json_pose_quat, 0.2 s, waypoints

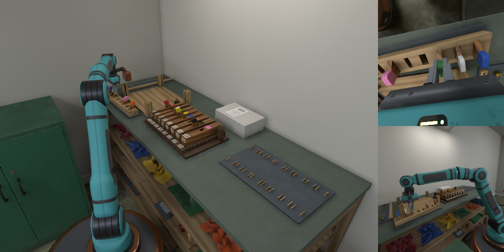R 384 765 942, 4 2 -100, -12 99 1, 10. Base. Camera -12 -847 1610, 45 73 -51, 85 -53 -1
{"arm": {"position": [0.384, 0.765, 0.942], "rotation": [0.021, -0.058, 0.998, 0.009], "gripper": 0.010}, "base": [0.000, 0.000, 0.000]}

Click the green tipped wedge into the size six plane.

{"arm": {"position": [0.389, 0.766, 0.942], "rotation": [-0.042, -0.057, 0.997, 0.008], "gripper": 0.000}}
